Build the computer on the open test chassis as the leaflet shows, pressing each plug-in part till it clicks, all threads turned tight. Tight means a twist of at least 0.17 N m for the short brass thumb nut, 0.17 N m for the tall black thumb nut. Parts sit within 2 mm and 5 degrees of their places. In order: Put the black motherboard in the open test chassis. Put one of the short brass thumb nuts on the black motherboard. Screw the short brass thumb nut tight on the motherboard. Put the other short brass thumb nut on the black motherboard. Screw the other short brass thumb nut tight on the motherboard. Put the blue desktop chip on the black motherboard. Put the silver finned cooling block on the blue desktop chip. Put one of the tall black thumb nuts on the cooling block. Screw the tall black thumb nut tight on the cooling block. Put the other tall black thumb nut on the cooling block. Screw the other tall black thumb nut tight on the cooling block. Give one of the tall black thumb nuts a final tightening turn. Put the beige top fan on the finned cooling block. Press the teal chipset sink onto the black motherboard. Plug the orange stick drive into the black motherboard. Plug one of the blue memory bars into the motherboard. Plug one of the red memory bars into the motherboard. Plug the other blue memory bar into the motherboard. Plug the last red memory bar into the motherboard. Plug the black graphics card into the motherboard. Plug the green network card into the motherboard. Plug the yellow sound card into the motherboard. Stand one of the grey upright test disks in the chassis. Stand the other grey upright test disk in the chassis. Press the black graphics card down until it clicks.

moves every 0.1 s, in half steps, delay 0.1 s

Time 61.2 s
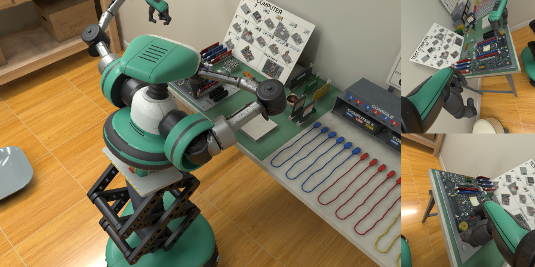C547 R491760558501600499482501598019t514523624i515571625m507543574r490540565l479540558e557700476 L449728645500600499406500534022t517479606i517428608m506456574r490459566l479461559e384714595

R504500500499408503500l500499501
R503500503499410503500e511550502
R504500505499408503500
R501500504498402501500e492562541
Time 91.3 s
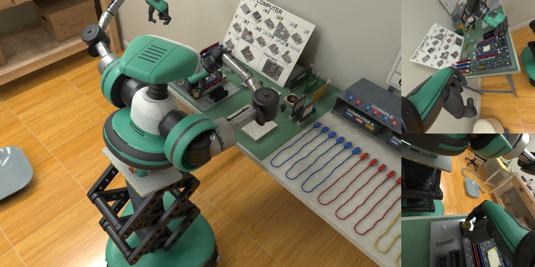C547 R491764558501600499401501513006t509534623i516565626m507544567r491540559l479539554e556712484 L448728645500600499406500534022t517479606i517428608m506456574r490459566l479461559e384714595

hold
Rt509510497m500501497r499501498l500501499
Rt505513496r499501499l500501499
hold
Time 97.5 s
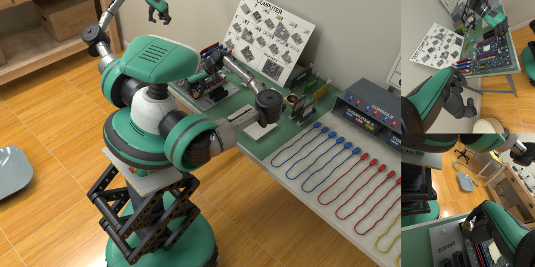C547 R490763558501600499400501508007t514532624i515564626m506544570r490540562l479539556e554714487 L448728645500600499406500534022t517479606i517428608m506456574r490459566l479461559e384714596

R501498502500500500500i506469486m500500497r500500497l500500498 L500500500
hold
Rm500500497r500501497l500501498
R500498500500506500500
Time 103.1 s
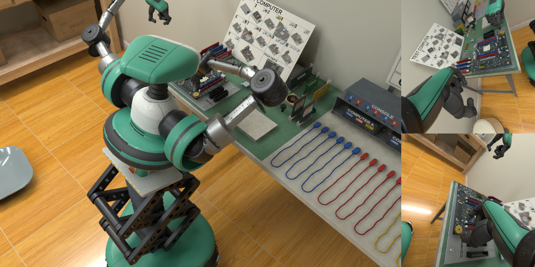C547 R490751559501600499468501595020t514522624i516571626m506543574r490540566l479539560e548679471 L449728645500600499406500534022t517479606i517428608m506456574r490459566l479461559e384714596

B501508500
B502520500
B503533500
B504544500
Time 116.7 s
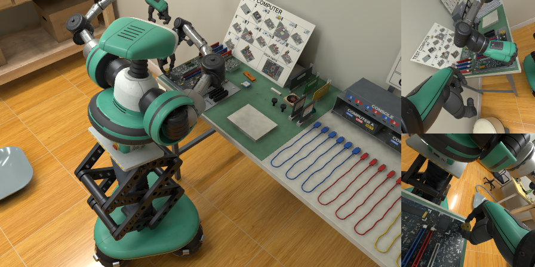C547 R456761600501600499414501449009t515529624i516561625m507545563r489543556l478541551e508714541 L448728645500600499406500534022t517479606i517428608m506456574r490459566l479461559e361717622

R500502496
R503502497
R504502499
hold
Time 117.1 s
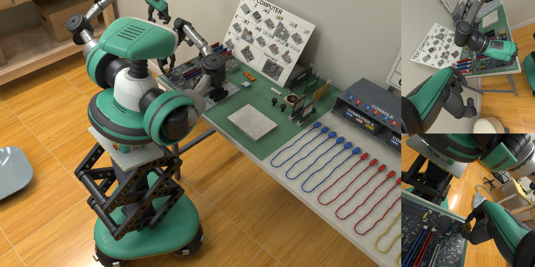C547 R456761599501600499414501449009t515530624i516561625m507545563r489543556l478541551e509714540 L448728645500600499406500534022t517479606i517428608m506456574r490459566l479461559e361717622

R501502502
hold
hold
hold
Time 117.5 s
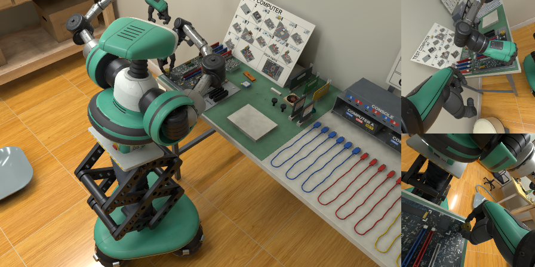C547 R456761599501600499414501449009t515530624i516561625m507545563r489543556l478541551e509714540 L448728645500600499406500534022t517479606i517428608m506456574r490459566l479461559e361717622

hold
R503502497
R505502496
R504502500
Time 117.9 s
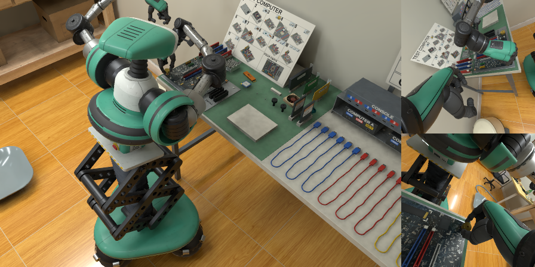C547 R457761599501600499414501449009t515530624i516561625m507545563r489543556l478541551e509714540 L448728645500600499406500534022t517479606i517428608m506456574r490459566l479461559e361717622

R503502503
R501502504
R500502504
R498502505
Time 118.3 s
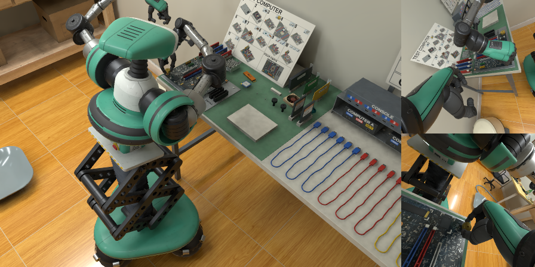C547 R457761600501600499414501449009t515530624i516561625m507545563r489543556l478541551e509714540 L448728645500600499406500534022t517479606i517428608m506456574r490459566l479461559e361717622

R498502505
R495502504t503518495
R494500500t503515496i501487496
R495500498t503510497i501492498
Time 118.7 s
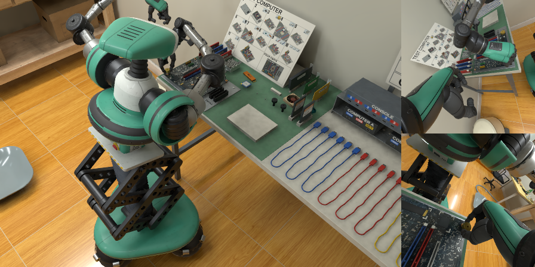C547 R456762600501600499414501449009t516530624i515561625m507545563r489543556l478541551e507715541 L448728645500600499406500534022t517479606i517428608m506456574r490459566l479461559e361717622

R497502497t502508498i501493499
R497502497t501508498i501493498
R496502495i501491497m500500501
R498502494
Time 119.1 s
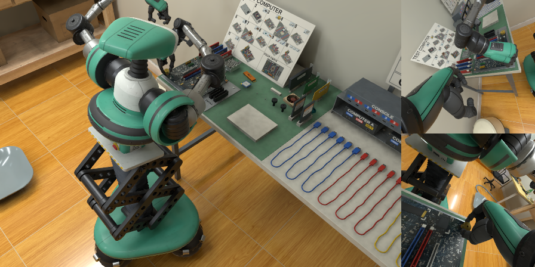C547 R455762600501600499414501449009t517530624i515562626m507545563r489543556l478541551e508715541 L448728645500600499406500534022t517479606i517428608m506456574r490459566l479461559e361717622

R500502494
R504502494
hold
R506500498
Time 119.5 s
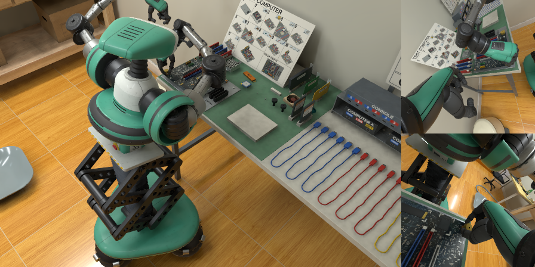C547 R456763599501600499414501449006t517532624i516560625m507545563r489543556l478541551e509715540 L448728645500600499406500534022t517479606i517428608m506456574r490459566l479461559e361717622

R504502499
R504502500t499506498
hold
R500500504t499507498i501493498
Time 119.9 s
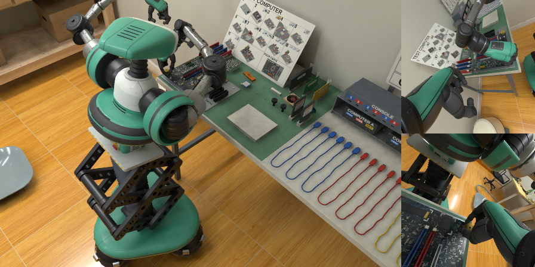C547 R456763599501600499414501449005t516532624i516560625m507545563r489543556l478541551e509715540 L448728645500600499406500534022t517479606i517428608m506456574r490459566l479461559e361717622

Rt500509498i501491498
Rt500507498i501493498m500500499
Rt501505499i501494499
Rt501507498i501493498
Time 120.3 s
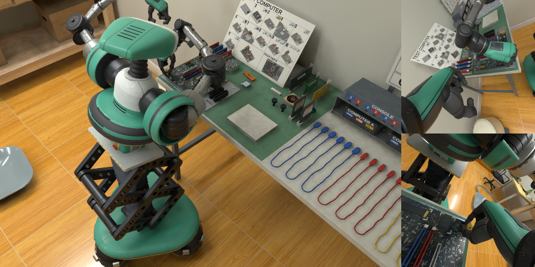C547 R456763599501600499414501449005t516533624i516559625m507545563r489543556l478541551e509715540 L448728645500600499406500534022t517479606i517428608m506456574r490459566l479461559e361717622

Rt501505499i501494499
R500502500500526500500t500506498i501493498m500500501
R504500500502572499500i501494498e569492455
R508500499502606499500t500507498i501493497
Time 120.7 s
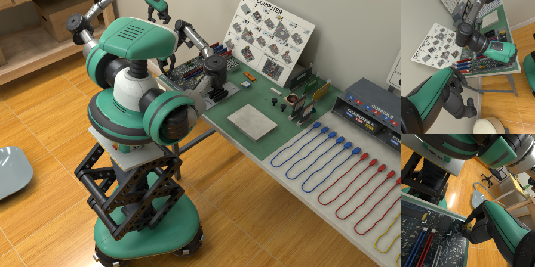C547 R457763600502600499402502478000t516537622i517555624m507545563r489543556l478541551e514715537 L448728645500600499406500534022t517479606i517428608m506456574r490459566l479461559e361717622

R507498495502618499500t500505499i501494498m499500500e584456423
R500498496501616502500t500500501i500497500m499499501r500500501l501500501e561434428
R499498496501590504500t500500501i500498500m500499502r500499502l501500502
R499500498501546504500t500501500i500497499l501499502
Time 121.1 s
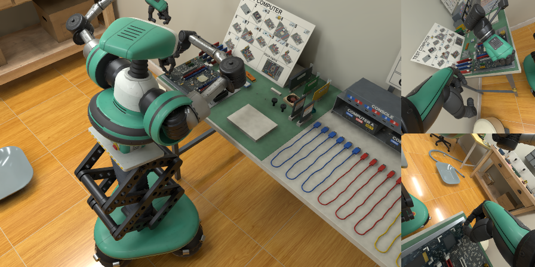C547 R457763599501600499410502543000t516538623i517553624m506544564r490543557l478541552e527704524 L448728645500600499406500534022t517479606i517428608m506456574r490459566l479461559e361716622

Rt500505498i501494498
R500500500500502500500t500506498i501493498
Rr500500499l500501499
Rt500497501i500502501m500501498r500501498
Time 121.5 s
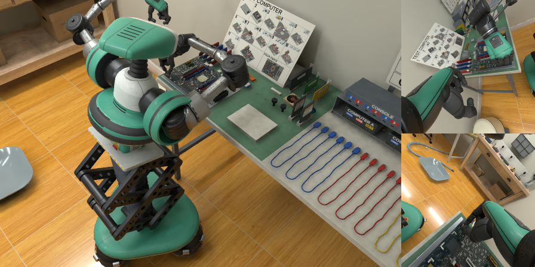C547 R457763599501600499413501548000t515540622i517552624m507544565r490542558l478541553e527703522 L448728645500600499406500534022t517479606i517428608m506456574r490459566l479461559e361717622

Rm499500500r500501500l501500500
R500500500t499498502i499505502m499499509r500498509l501498507
Rt500501502
Rt500502501
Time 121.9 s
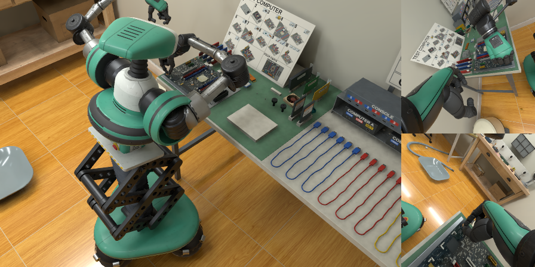C547 R457763599501600499413501548000t515538625i516556626m506543573r490540565l479539559e527703522 L448728645500600499406500534022t517479606i517428608m506456574r490459566l479461559e361717622

Rt500505500l500500502
Rt500503499i500497499
Rt500507497i501492497m500500499r500500498l500500499
Rm500500497r500500497l500500498
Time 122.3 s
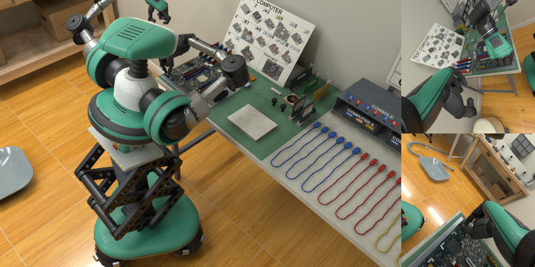C547 R457763599501600499412501548000t515542623i516554625m506543573r490540565l479539559e527703523 L448728645500600499406500534022t517479606i517428608m506456574r490459566l479461559e361717622

Ri501493498l501500497
Rt500501500i500496499m500500497r500500497
Rt500496502i500502501m501500500r501500500l501500500
Rt500501501i500497500m500500504r500500503l500500503
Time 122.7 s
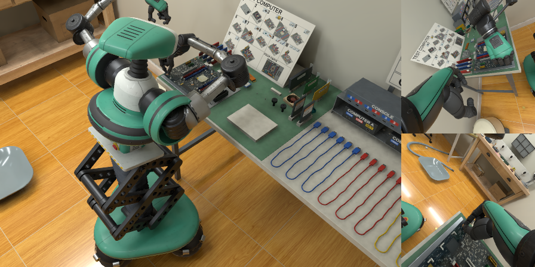C547 R457763599501600499412501548000t515541624i516554625m506544570r490540563l479539557e527703523 L448728645500600499406500534022t517479606i517428608m506456574r490459566l479461559e361716622

Rt501500500i500499500m500500504r500500503
Rt501506498i501493498m500500501r500500501l500500501 Lt500500501i499498502m500500501
Ri501494497m500500497r500501498l500500498 Lt501505509i500491511m499499514
Rt500507498i501492498r500500497 Lt501517517i501478517m498489535
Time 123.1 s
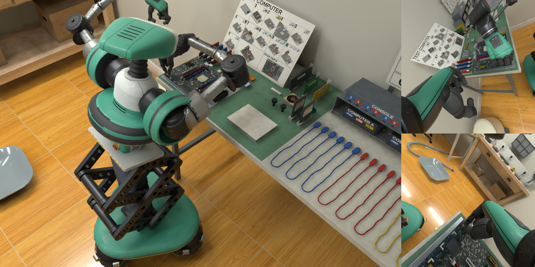C547 R457763599501600499412501548000t515542624i516553625m506544572r490541564l479539558e527703523 L448728645500600499406500534028t517482612i516421616m506457583r490459566l479461559e361716622

Rt500508497i501491497m500500497r500500497l500500497 Lt501527515i505472513m499458547
Rt501509497i502490497m500500497r500500497 Lt499527507i507478504m501445535
Rt501510497i502489496m500500497l501501498 Lm502451515
Rt501511496i502489495m500500497r500501498l501501498 Lt498507499m502473502
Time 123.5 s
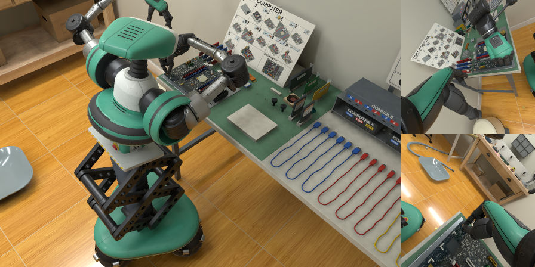C547 R457763599501600499412501548000t515542624i517552626m506544569r490540561l479539556e527703523 L448728645500600499406500534094t517510624i523397625m506405626r490459566l479461559e361716622

Ri502488495m500500497r500501498 Li501497499
Rt501512495i502487495r500500498l500500498 Li501498500m500500499
Rt501508496i502491496m500500499l500500499 L500494500t499494501i501504500m500508500
R500498500t501495499i500503499m500500502r500500502l500500502 L500486500t499489501i500510500m500512500
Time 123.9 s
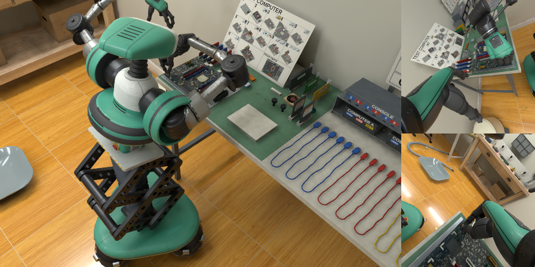C547 R457763599501600499412501548000t515542623i517552625m506544566r490541559l479540553e527703523 L448727645500600499406500534093t515508624i524401626m506400625r490459566l479461559e361716622

R500496500t500482500i499517500m500500505r500499505l500499502 L508476499500502500500t500488501i500512500m500513500
R499490498t500479501i498520501m500500504r500500504l500499505 L523468500500506500500t500488500i500510500m500512500
R499486498 L548484501500512500500t500488500i500511500m500512500
R500482500m500500502r500500502l500500503 L575516502499520498500t500488500i500511500m500512500
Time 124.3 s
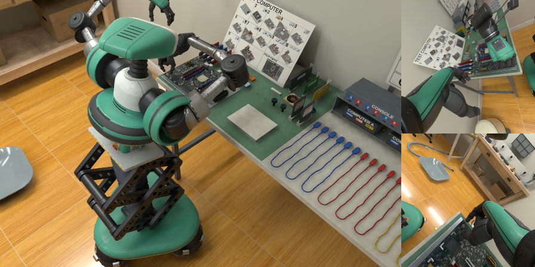C547 R457761599501600499412501548019t515523624i515571626m506544570r490540564l479539558e527702522 L452723645500600499407500538066t515495624i524413626m506414625r490459566l479461559e366713625

R500480500t500498500m500500502 L597544502499524498500t500488500i500511500m500512500
R502476499m500500502r500500502 L608554504499528498500t500489500i500512500m500512500
R507468495500502500500t500501500i500499500m500500502 L610554503499528498500t500490500i500512500m500512500
R517456487500504500500m500500502 L610554503499528496500t500490500i500513500m500511500e602486526
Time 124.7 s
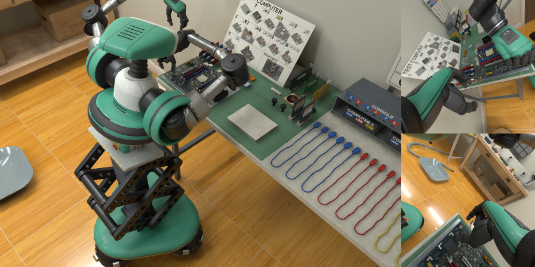C547 R458755598501600499413501549022t515522624i515573626m506543573r490540566l478539559e528700521 L476734646500600498417501556034t515480625i524430626m506431625r490459566l479461559e382709631

R537456469500510500500 L611554501499528496500t500490500i500506500m500505500e607488517
R565464446500516500500 L612554503500528496500t500499500
R587474431500522500500e553482397 L607554500501528497500t501490497i499507498m500507498r500500498l500500499
R596476425500524500500e549486385 L599552501499526498500t500498500i500502500m500502500r499500500l500501500
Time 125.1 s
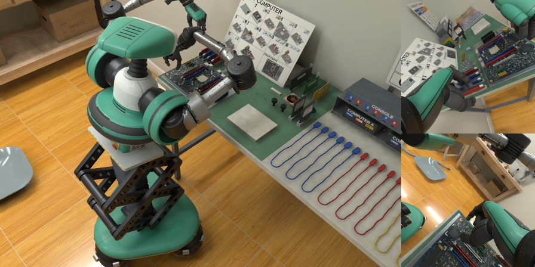C547 R469749589501600499418501558021t515522624i515572626m506543574r490540566l478539559e535696507 L496744646501600497429503570022t515473624i523436625m506436625r490459566l479461559e406709633

R597476423500524500500e539486376 L573550500499518498500t500492498i500504499m500503499r500500499
R598474420500524500500 L541550502501510497500t501481494i499509497m499508497r500500498l500500498
R596474421497524499500 L515544501t500501500i500499500m499500500r500501500l500500501
R596474421497524499500e511512381 L504532500t501494499i500502499m500503499r500500499l500499499
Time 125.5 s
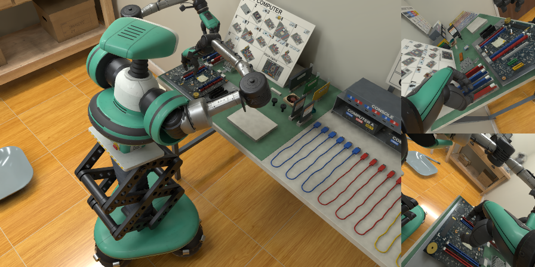C547 R489744573500600500430500571021t515522624i515572626m506543574r490540566l478539559e542696481 L506754647502600496435504576001t516459621i523444623m506443623r490460565l479461558e419713632

R599476422497526499500e501514382 L500518500t499511504i501493502m501494502r500500502l500500501
R600476420497526499500e493522385 L498508501500500500500
R598476420497524499500e487528392 Lr500500501
R598476420499524498500e480530401
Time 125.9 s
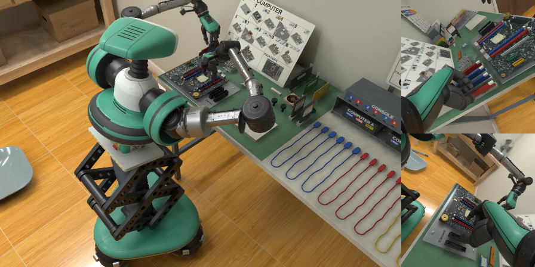C547 R512738555500600500445500584021t515522624i515572626m506543574r490540566l478539559e541700457 L507756647502600497435504576017t515469624i524437625m507437625r490460566l478461559e419714632

R599476422499524498500e475530411
R599474422497526499500 L499500498
R599474422498526501500
R599474422498524501500 L500500500
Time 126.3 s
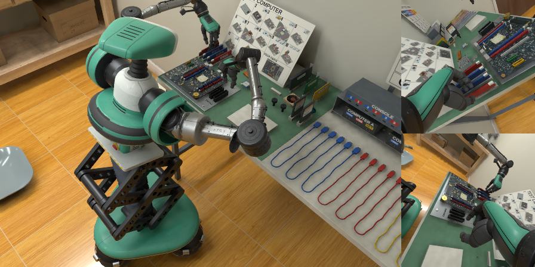C547 R529734541500600500460500591021t515522624i515572626m506543574r490540566l478539559e535707440 L507756646502600496435504576018t515470624i524437625m507437625r490460566l478461559e419714632

R597476423497524499500
R593476424497524499500
R582480435499520498500
R568484447499516498500
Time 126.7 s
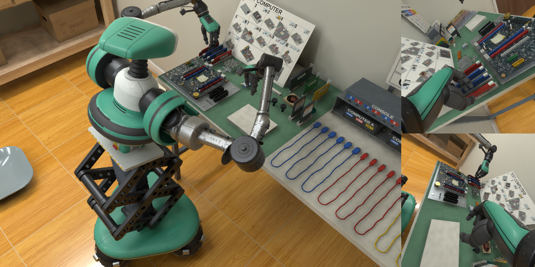C547 R548729526500600500475500597021t515522624i515572626m506543574r490540566l478539559e530713431 L507756646502600497435504576018t515470624i524437625m507437625r490460566l478461559e419714632

R550488462497512499500
R533490475498510501500
R517494487
hold
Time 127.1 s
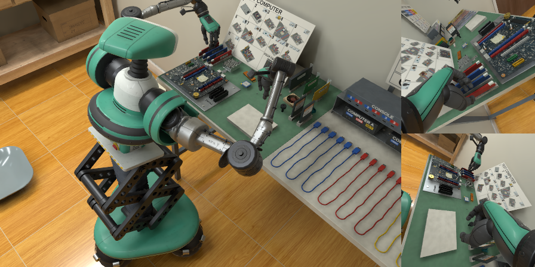C547 R555727521500600500482500598021t515522624i515572626m506543574r490540566l478539559e529714430 L507756646502600497435504576018t515470624i524437625m507437625r490460566l478461559e419714632

hold
R500500500 L500500500
L501504502
L501510502
L501514502
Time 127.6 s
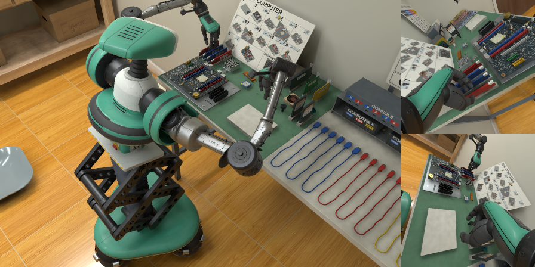C547 R555727520501600499482501598021t515522624i515572626m506543574r490540566l478539559e529714430 L507757647502600496435504576018t515470624i524437625m507437625r490460566l478461559e419714632

L500518500
L498516501
L498514501
hold
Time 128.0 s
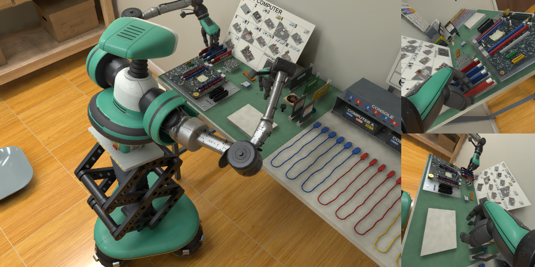C547 R555727520501600499481501598021t515522624i515572626m506543574r490540566l478539559e529714430 L507760647502600496435504576017t515470624i524437625m507438625r490460566l478461559e419716632

L500506500
Lm500498501
Lt500494500i500505500m500503501
hold
Li500505500m500504501
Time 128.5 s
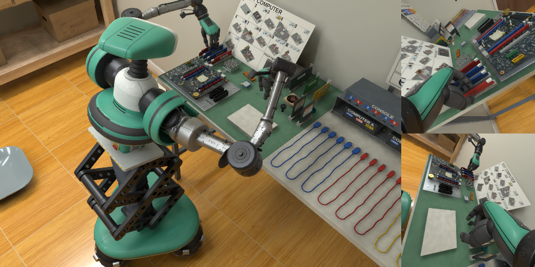C547 R555727520501600499481501598021t515522624i515572626m506543574r490540566l478539559e529714430 L507760647503600496435505576010t515466625i524440625m507441625r490460566l478461559e419716632

Lt500495500i500505500m500504500
Lt500495500i500505500m500504500
Lt500495500i500505500m500504500
Lt500498499i500501499m499500500
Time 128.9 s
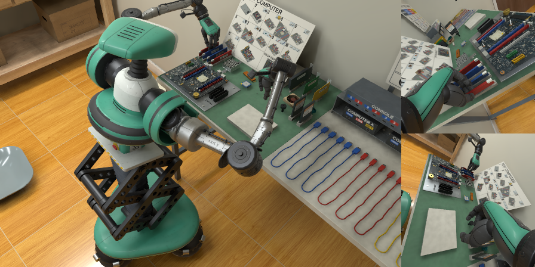C547 R555727520501600499481501598021t515522624i515572626m506543574r490540566l478539559e529714430 L507760647503600496435505576003t515463625i524445626m507444625r490460566l478461559e419716632

Lt501491496i499504498m499502498r500500499
Lt502485494i498506497m499505497r500500497l501500497
L499506503500500500500t502482493i498508497m500507497
Li498509497r500500497
